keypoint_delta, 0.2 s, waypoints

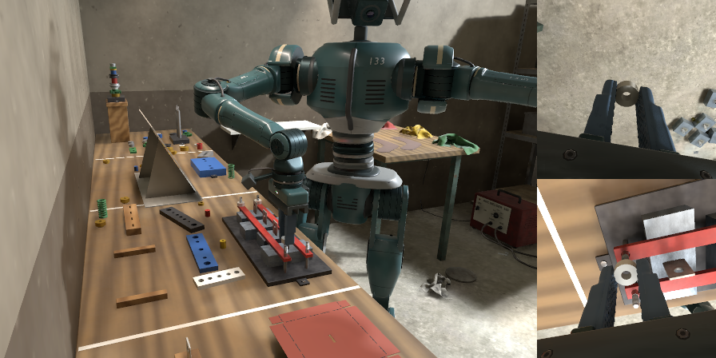R 44 393 826, 0 100 0, -36 0 93, 20. L 693 408 639, 0 100 0, 83 0 56, 20. Base. Camera 1344, 0 30 95, 100 -1 0

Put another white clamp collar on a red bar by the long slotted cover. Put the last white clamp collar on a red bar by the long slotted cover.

R500505500493500519507500481 L500500500483500489517500511
